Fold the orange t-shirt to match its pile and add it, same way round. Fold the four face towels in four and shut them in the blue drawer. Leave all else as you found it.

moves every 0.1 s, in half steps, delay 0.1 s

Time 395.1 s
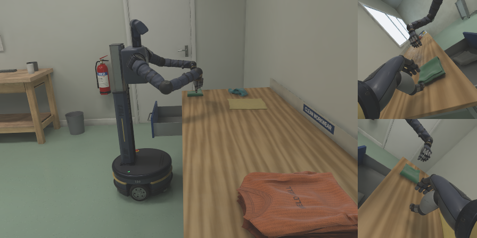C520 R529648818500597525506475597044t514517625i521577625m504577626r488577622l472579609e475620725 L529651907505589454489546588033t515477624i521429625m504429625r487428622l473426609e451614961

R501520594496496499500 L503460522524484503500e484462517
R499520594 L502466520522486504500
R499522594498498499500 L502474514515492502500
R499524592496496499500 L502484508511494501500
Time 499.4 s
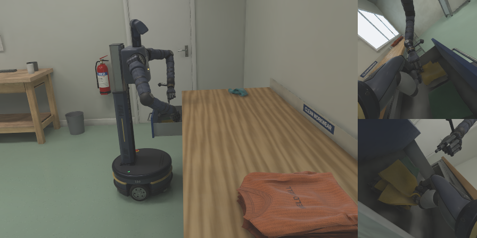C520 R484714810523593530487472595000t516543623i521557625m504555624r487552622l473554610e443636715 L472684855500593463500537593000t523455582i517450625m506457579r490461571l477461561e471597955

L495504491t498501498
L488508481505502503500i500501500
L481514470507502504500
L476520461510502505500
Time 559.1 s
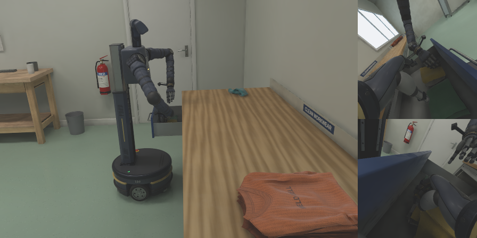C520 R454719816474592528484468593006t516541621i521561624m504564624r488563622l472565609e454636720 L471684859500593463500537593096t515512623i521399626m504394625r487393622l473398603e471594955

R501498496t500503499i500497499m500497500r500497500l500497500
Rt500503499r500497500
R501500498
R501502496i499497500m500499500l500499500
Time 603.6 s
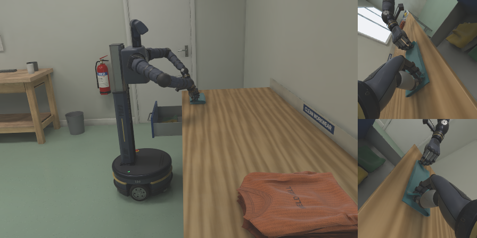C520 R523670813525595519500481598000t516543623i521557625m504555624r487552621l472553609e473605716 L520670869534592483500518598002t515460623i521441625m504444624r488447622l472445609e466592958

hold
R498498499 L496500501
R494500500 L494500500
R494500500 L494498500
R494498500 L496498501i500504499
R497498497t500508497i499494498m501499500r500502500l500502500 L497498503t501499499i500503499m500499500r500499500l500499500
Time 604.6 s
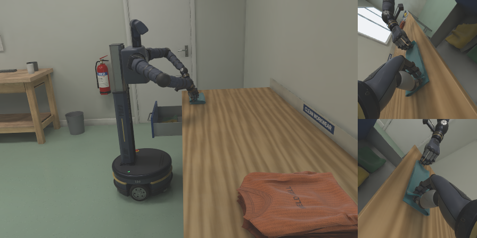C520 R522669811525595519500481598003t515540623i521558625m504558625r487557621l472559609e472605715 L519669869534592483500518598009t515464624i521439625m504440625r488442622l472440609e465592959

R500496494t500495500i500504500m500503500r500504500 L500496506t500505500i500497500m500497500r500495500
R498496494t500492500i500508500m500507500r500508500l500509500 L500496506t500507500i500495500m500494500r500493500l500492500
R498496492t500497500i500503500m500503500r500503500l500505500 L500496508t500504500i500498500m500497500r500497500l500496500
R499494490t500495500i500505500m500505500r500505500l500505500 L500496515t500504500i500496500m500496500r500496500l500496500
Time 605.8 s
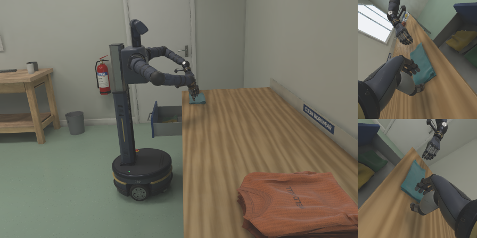C520 R523660797522596520500480598040t515519624i521574625m504574625r487574622l472577609e463600707 L520656877526595484500517599037t515479624i521427625m504427625r488427622l472425609e460588963

R519474451503498510500t500497500i500503500m500503500r500503500l500503500 L512488457507500508500
R516474449503498510500 L510492445507500508500
R514474448502498508500 L511494434507500508500
R511476447502498508500 L512496428506502507500e565476447
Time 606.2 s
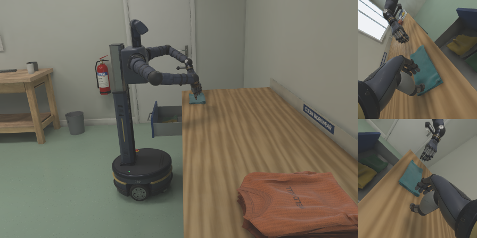C520 R527653786515596523500476597044t515517624i521577625m504576625r487577621l472579609e460599705 L523653868519597488500512599038t515480624i521427625m504427625r488426622l472425609e470585956

R511476447502498508500 L510496424506502507500
R511478447503498510500e497488497 L510496424506500507500
R509480447501498510500e499488498 L510498422506500507500
R509480447500498508500e499490498 L509498426506500507500
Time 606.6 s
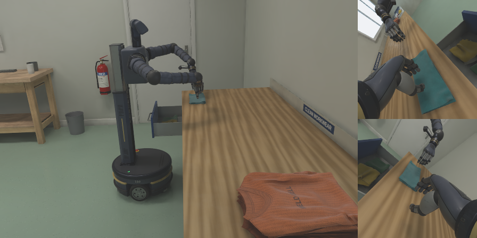C520 R529648774508596526500474597046t515517624i521577625m504577625r487578621l472580609e459598704 L525652851513599493500507600038t515480624i521427625m504427625r488426622l472425609e484580944

R509480447502498508500e502492499 L508500431506500507500
R506482450502498508500 L508502435508500506500
R506486457502498506500 L508506437508500506500
R505490467499500504500 L508512437507500504500
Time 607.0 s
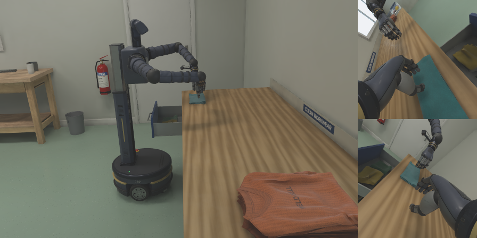C520 R531644763502596527500473596046t515517624i521577625m504577625r487578621l472580609e459596704 L527652836507600499500501600038t515480624i521427625m504427625r488426622l472425609e495578928

R502494479499500504500 L507520439507500504500
L507526439510500505500e527502423
L505528440510500505500
R500500500 L504528444507500504500
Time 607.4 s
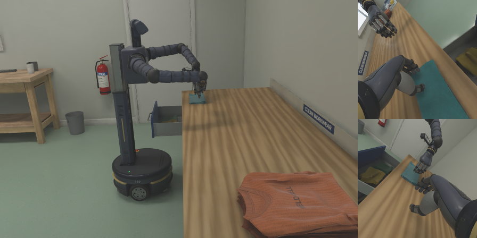C520 R531643758500596527500473596046t515516624i521577625m504577625r487578621l472580609e459596704 L529657823503600505500495600038t515480624i521427625m504427625r488426622l472425609e502578913

L505526453505500503500
L505520467505500503500
L502512480
L499506490
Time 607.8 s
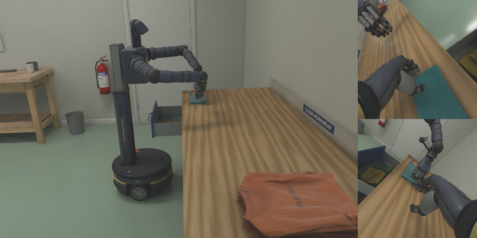C520 R531643757499596527500473596046t515516624i521577625m504577625r487578621l472580609e459596704 L530662813500599511500489599038t515480624i521427625m504427625r488426622l472425609e505582900

hold
hold
hold
L502506499
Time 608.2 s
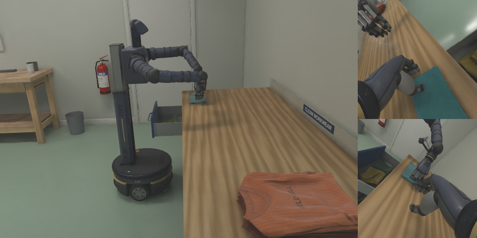C520 R531643758499596527500473596046t515516624i521577625m504577625r487578621l472580609e459596704 L530663811500599511500489599038t515480624i521427625m504427625r488426622l472425609e505583898

L502514499
L499526498
L497534497e502516487
L497532497
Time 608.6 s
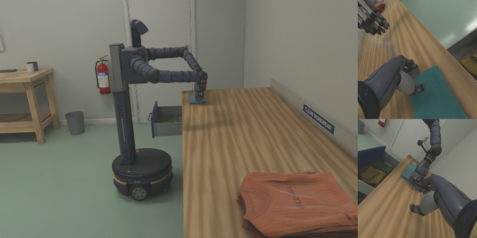C520 R531643758499596527500473596046t515516624i521577625m504577625r487578621l472580609e459596704 L530667811500599511500489599038t515480624i521427625m504427625r488426622l472425609e505585898

L499520498
L500514500
L500510500
L500508500
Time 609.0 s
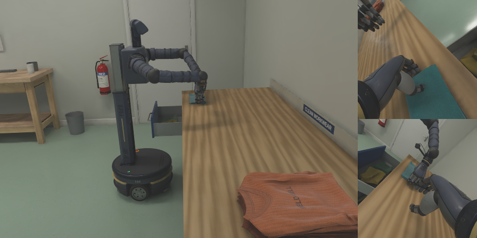C520 R531643758499596527500473596046t515516624i521577625m504577625r487578621l472580609e459596704 L530672810500599511500489599038t515480624i521427625m504427625r488426622l472425609e505588896

L500506500r500503500l500502500
L499504502t500493499i500503500m500502500r500506500l500505500
L500504506t501486497i500506499m500504499
L500506506t501482496i500508498
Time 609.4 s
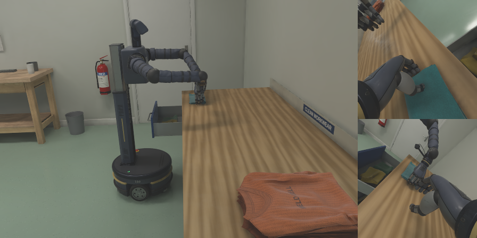C520 R531643757500596527500473596046t515516624i521577625m504577625r487578621l472580609e459596704 L530672810500599510500490599035t515478624i521428625m504428625r488430622l472428609e505588896

L500506506t501485497i500508499m500504499r500502500l501503500
L500504506i500506499m500504499r500503500l501503500
L500504506t500494499i500504500m500504500r500503500l500504500
L499504504t500495499i500504499m500504500r500504500l500504500
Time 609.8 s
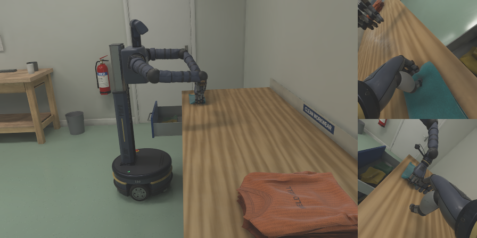C520 R531643758499596527500473596046t515516624i521577625m504577625r487578621l472580609e459596704 L530672812500599511500489599013t516463621i521436624m504433624r488434622l473432609e505589897

L499504504t500495499i500505499m500504500r500503500
L500504506t500495499r500503500l500503500
L500504506t501494498i500505499m500503499r500503500
L500504508i499506499m500503499l500503500
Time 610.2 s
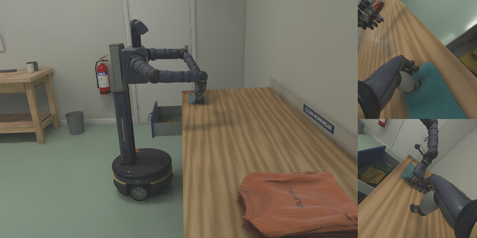C520 R531643757500596527500473596046t515516624i521577625m504577625r487578621l472580609e459596704 L530673812500599511500489599009t515461621i521437624m504436624r488438622l472436609e505589898

Lt501494499r500502500
L500506508m500503500
L500506508i500506499r500501500
L500506508t501494498i500507498m500504499r500502500l500502500
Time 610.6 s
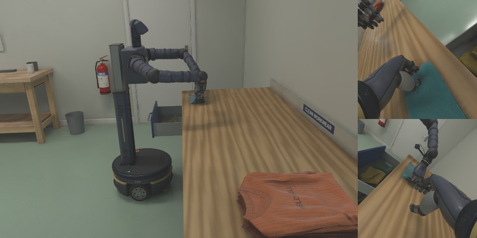C520 R531643757500596527500473596046t515516624i521577625m504577625r487578621l472580609e459596704 L530672813500599510500490599006t515459621i520438624m504437624r488440622l472438609e505589898

L500506508m500504499
L500506508t501493498i500507498m500504499r500502500
hold
L500506506i500507498
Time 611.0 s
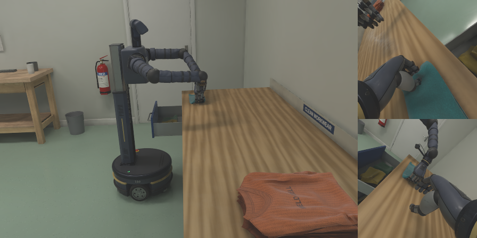C520 R531643757500596527500473596046t515516624i521577625m504577625r487578621l472580609e459596704 L530672814500599510500490599006t515459621i521438624m504438625r488441622l472440609e505589899

Li500508498m500504499r500501500l500501500
hold
Lr500502500
Lt501492498i499508498m500505499l500501500
hold
Lt501492497
Lt502491496i500509497m501505498r500502499l500501500
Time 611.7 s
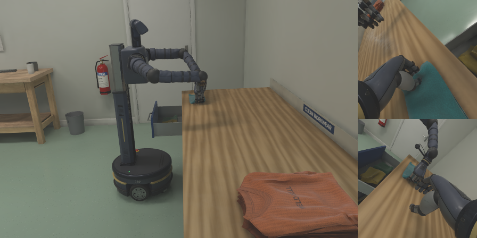C520 R531643757500596527500473596046t515516624i521577625m504577625r487578621l472580609e459596704 L530672814500599510500490599005t515459622i521439625m504440625r488444622l472442609e505589900

Li500510497
Lt502491497
Lr500501500
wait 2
R501500504 L500502508500500500500
R500500508 L500496513496500501500
R501500516 L500484521492500500500
R500498521 L500474529487500500500
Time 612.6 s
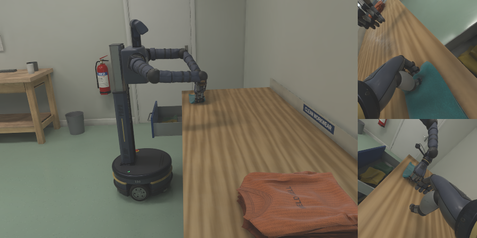C520 R531643758499596527500473596046t515516624i521577625m504577625r487578621l472580609e459596704 L530672816500600509500491600005t516460622i521440625m504440625r487445622l472442609e505589901

R499498525 L501464531481500499500l500501500e486496563
R500500527 L500460534479500500500
R500500527 L500458534475500501500t501490496
R499500525e505494503 L500462534473500502500
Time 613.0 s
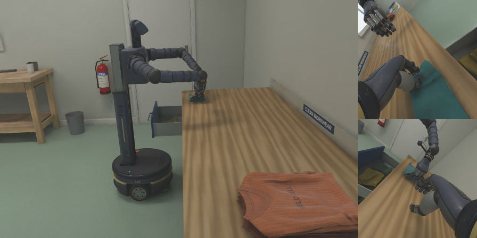C520 R531643764499596527500473596046t515516624i521577625m504577625r487578621l472580609e460596705 L530663822500600495500505600004t516460622i521440625m504440625r488445622l472443609e502588914

R499500525 L499464532475500501500
R501500523 L500468529479500500500
R501500516 L500478521484500501500
R500500508 L502486512490500501500
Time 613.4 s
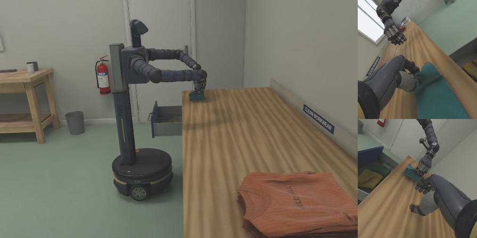C520 R531643769499596527500473596046t515516624i521577625m504577625r487578621l472580609e462596706 L530656828500597477500523597004t516459622i521440625m504440625r488445622l472443609e495594928

R499500504 L499492504
L500496500498500501500
hold
hold
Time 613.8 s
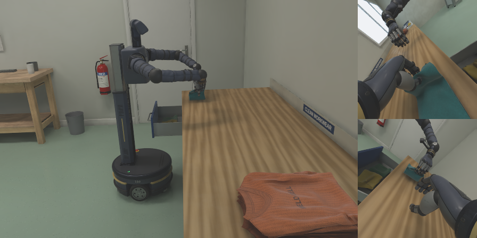C520 R531643770499596527500473596046t515516624i521577625m504577625r487578621l472580609e462596706 L530654829500596474500526596004t516459622i521440625m504440625r488445622l472443609e493596931

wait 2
L498502501
L498502499
R500500500
hold
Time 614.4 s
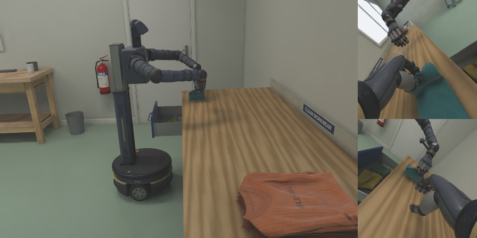C520 R531643770499596527500473596046t515516624i521577625m504577625r487578621l472580609e462596706 L530655829500597474500526597004t516459622i521440625m504440625r488445622l472443609e493596931

hold
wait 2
R501500502 L499494504496500501500
R500500506 L499488511494500500500
R499500511 L500482521487500500500
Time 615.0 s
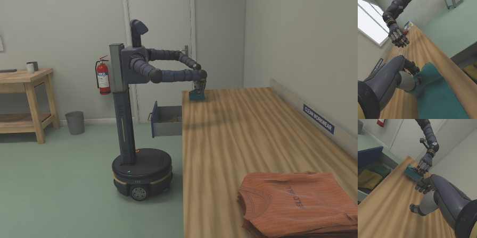C520 R531643770499596527500473596046t515516624i521577625m504577625r487578621l472580609e462596706 L530654829500596472500528596004t516459622i521440625m504440625r488445622l472443609e493596931

R498498515 L500476529482500501500
R499498519 L500476534477500501500
R500500521 L500480535475500501500
R500500521 L501490539477500501500e464532532
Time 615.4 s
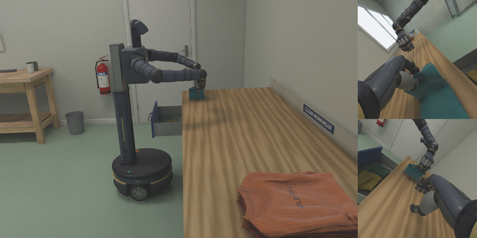C520 R531643774499596527500473596046t515516624i521577625m504577625r487578621l472580609e463596706 L530649835500591459500541591003t516459622i521440625m504440625r488445622l472443609e487601938

R499500519 L502500541477500501500e463530530
R499500519 L500510542479500500500e463538524
R499500519 L501520544481500499500e462548518
R502500520 L501526544481500499500e460554512
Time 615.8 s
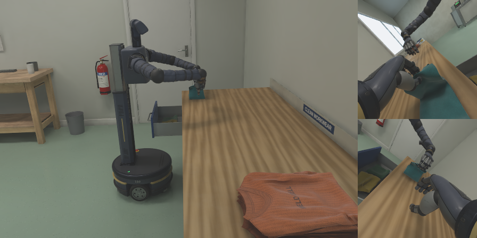C520 R531643778499596527500473596046t515516624i521577625m504577625r487578621l472580609e464596707 L530649844500583445500555583003t516459622i521440625m504440625r488445622l472443609e479609945

R500500521 L501528544482500501500e462554507
R500500521 L500528542486500502500e468546503
R499500519 L499528540490500501500e471538500
R499498519 L499528538492500500500e475534499
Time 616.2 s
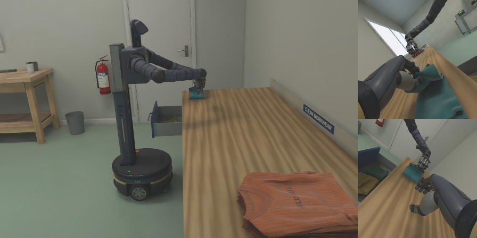C520 R531643783499596527500473596046t515516624i521577625m504577625r487578621l472580609e466597708 L530655853500576435499565576003t516458622i521440625m504440625r488445622l472443609e471620947

R499500519 L500528535494500500500e478532496
R500500521 L500528535496500499500e480530496
R500500521 L500528535496502501500e481528493
R499500517 L499530532496502501500e484526490
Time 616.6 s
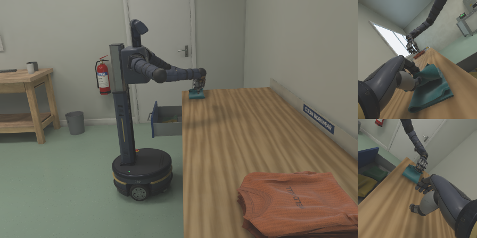C520 R531643787499596527500473596046t515516624i521577625m504577625r487578621l472580609e468597710 L530661861500573432500568573003t516458622i521440625m504440625r488445622l472443609e465627946

R500498515 L500526527496500501500e488518493
R501500510 L499520519
R500500508 L502512512
L502504506499500498500
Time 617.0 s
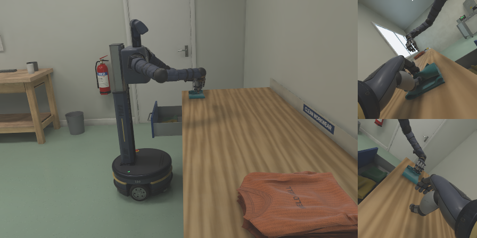C520 R531643790499596527500473596046t515516624i521577625m504577625r487578621l472580609e469597711 L530666866499571430500570571003t516458622i521440625m504440625r488445622l472443609e463631945

hold
hold
hold
L499500502
L500500506t500496499i499505498m500503499r500498500l500498500
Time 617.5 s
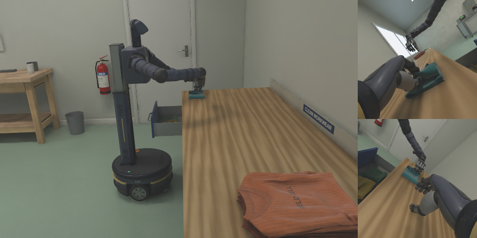C520 R531643790499596527500473596046t515516624i521577625m504577625r487578621l472580609e469597711 L530666867500571430500570571003t516458622i521440625m504440625r488445622l472443609e463631945

L500498506t500504502i500501500m500499500r500495500l500494500
L500498506t499512502i500496500m500496500r500491500l499491500
R500500506 L500498506t499513502i500494500m500494500r500491500l500492500
R499500517 L500498508m500496500r500495500l501495500
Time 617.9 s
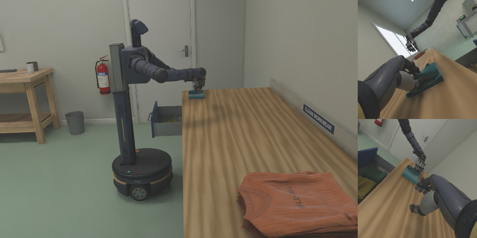C520 R531643790499596527500473596046t515516624i521577625m504577625r487578621l472580609e469597711 L530666868500571430500570571012t515465624i521439625m504438625r488438622l471436609e462631945

R499502532 L500498508t500507501i500494501m500495501r500494500l501494500
R501502544498500501500 L498498509m500496500
R499504552e525496520 L498498507t500504500i500496500m500495500r500495500l500495500
R500504556498500499500 L500498508m500497500
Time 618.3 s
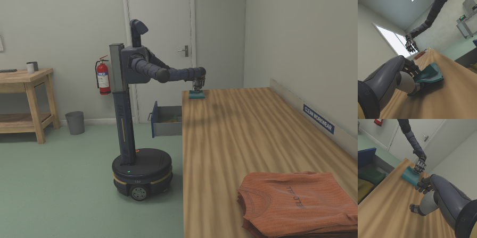C520 R531643798499596527500473596046t515516624i521577625m504577625r487578621l472580609e472598713 L530665870500571430500570571027t515474625i521432626m504432625r488431622l472430609e462631946

R500506556498500499500 L500498513t500503500i500497500m500497500r500497500l500497500
R500508556 L499496519
R500512556498500501500 L500496529
R500512554e528498529 L501492539e490500507
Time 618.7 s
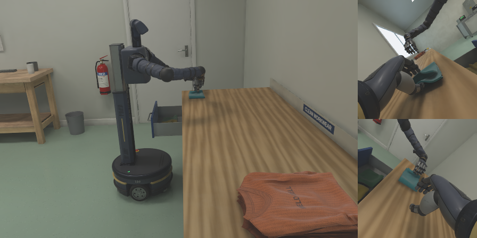C520 R531645810499597525500475597046t515516624i521577625m504577625r487578621l472580609e478597719 L530665873500571430500570571033t515477625i521429626m504429625r487428622l472426609e461630947

R500512554498500499500 L501484544509498502500e484488517
R500512554 L499474544519494501500
R500514554 L500460542525492501500
R499516552498500501500 L499454540525492501500t500502500i500498500m500498500r500498500l500498500
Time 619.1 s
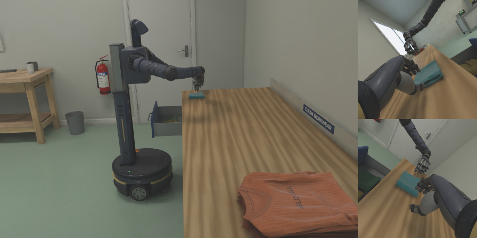C520 R531648822500597523500477597046t515516624i521577625m504577625r487578621l472580609e484597726 L530661883502577437497563577034t515478625i521429626m504428625r487428622l472426609e458627951

R499516552 L499456540523494501500
R501518552498500499500 L500462542521496500500
R501520552498500499500e525498541 L499468546519498501500
R500522550496500499500 L498470549517500501500
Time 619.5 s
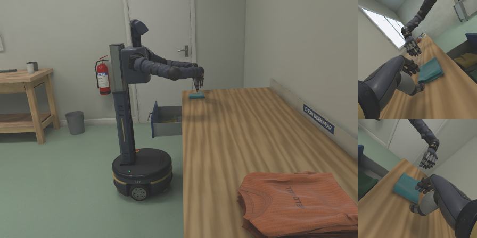C520 R531652834499598522500478598046t515516624i521577625m504577625r487578621l472580609e490599734 L530652892504587451494549587037t515479625i521427626m504427625r487426622l472425609e455616958

R499524546 L499476546515500502500
R499524540498500499500 L500480542513500502500
R500518527 L499486532511502501500
R499510517 L499492519506502500500
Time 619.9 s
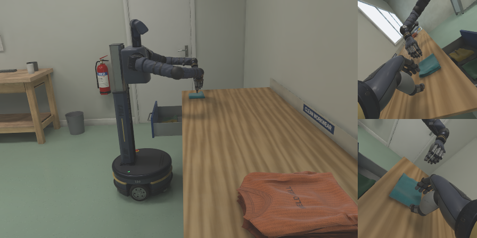C520 R531657843500598519500481598046t515516624i521577625m504577625r487578621l472580609e494600743 L529647903503592461493539592037t515479625i521427626m504427625r487426622l472425609e454610961

R498504509 L498496509
L499498502502500499500
hold
hold
